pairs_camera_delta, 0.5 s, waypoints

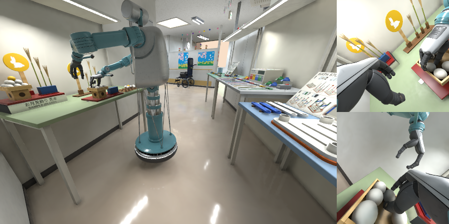R -658 -222 1084, -13 99 -2, -34 -6 -94, 22, tips 15 22 124, 15 73 125, 7 45 63. L -683 -267 933, 2 93 37, 93 12 -34, 56, tips 15 -11 124, 21 -82 125, 4 -82 125. Base. Camera 1036, -1 -93 -37

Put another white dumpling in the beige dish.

R: position x=+6 y=-42 z=+10 rotation rx=+1.0 ry=-0.4 rz=-0.4 grip=+1 thumb thumb_x=+0 thumb_y=-2 thumb_z=+0 index index_x=+0 index_y=+1 index_z=+0 middle middle_x=+0 middle_y=-2 middle_z=+9 | L: position x=+0 y=+0 z=+0 grip=+1 thumb thumb_x=+0 thumb_y=+1 thumb_z=+0 index index_x=+0 index_y=+0 index_z=+0 middle middle_x=+0 middle_y=+0 middle_z=+0 | base forward=+0 left=+0 turn_left=+0.0
